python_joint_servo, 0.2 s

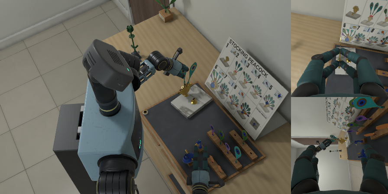R joints 1 29 -47 95 111 -38 76, 326 61 216, 11 97 -20, 4 -21 -98, 112, tips 19 -66 131, 19 66 131, -19 66 131, -19 -66 131. L joints -34 0 47 126 21 -62 95, 269 536 229, 46 40 -79, 66 -75 0, 0, tips 18 7 130, 19 -5 131, -19 -6 130, -19 6 130. Torso joints 928. Base. Camera 310 -729 1669, -12 61 -78, 99 2 -14
right.servo_j([0.009, 0.499, -0.816, 1.659, 1.935, -0.660, 1.332])
right.gripper.move(0.112)
right.move_thumb(0.019, -0.066, 0.131)
right.move_index(0.019, 0.066, 0.131)
right.move_middle(-0.019, 0.066, 0.131)
right.move_ring(-0.019, -0.066, 0.131)
left.servo_j([-0.601, -0.008, 0.813, 2.199, 0.374, -1.084, 1.657])
left.gripper.move(0.000)
left.move_thumb(0.018, 0.007, 0.130)
left.move_index(0.019, -0.005, 0.131)
left.move_middle(-0.019, -0.006, 0.130)
left.move_ring(-0.019, 0.006, 0.130)
torso.move(0.928)
base.move(0.000, 0.000, 0.000)

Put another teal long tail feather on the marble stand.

right.servo_j([0.009, 0.499, -0.817, 1.659, 1.934, -0.660, 1.333])
left.servo_j([-0.597, -0.012, 0.805, 2.178, 0.366, -1.065, 1.652])
left.move_thumb(0.018, -0.002, 0.126)
left.move_index(0.019, 0.010, 0.124)
left.move_middle(-0.019, 0.007, 0.123)
left.move_ring(-0.019, -0.008, 0.123)
